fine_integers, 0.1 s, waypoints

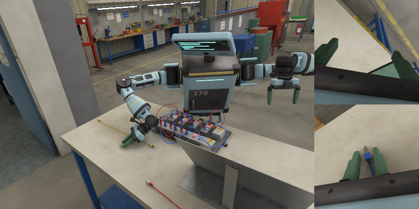R 469 -518 18, 33 -79 -51, -92 -39 1, 26. L 372 335 208, 20 0 -98, 0 100 0, 110. Base. Camera 1287 -168 686, -88 -14 -45, -11 99 -10
46941,-51755,1750,19535,-12772,10991,2555,37157,33549,20768,9,29451,70,11000,0,0,0

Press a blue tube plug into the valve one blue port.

46953,-51727,1491,19458,-12841,10975,2555,37130,33515,20751,-38,29611,87,11000,-6,-20,-3
